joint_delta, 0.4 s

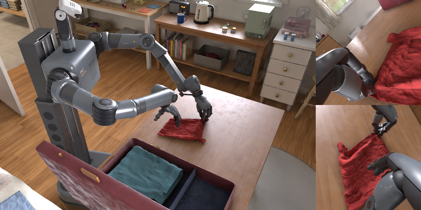R joints 79 46 -83 86 -98 59 -142, 538 -8 93, -32 -5 -95, 87 37 -31, 96, tips 17 -13 122, 29 106 123, 6 107 125, -18 107 121. L joints 90 34 -139 62 61 19 60, 737 121 26, 12 -12 -99, -71 69 -17, 0, tips 15 -39 124, 24 -51 125, 6 -46 124, -13 -47 121. Torso joints 608. Base. Camera 727 -1081 1054, -17 77 -62, 98 20 -2

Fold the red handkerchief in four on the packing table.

R481392520298536472409500t500501500i500499500m500500500r500500500 L500500500500500500500500t504480492i499514494m500504498r500500500
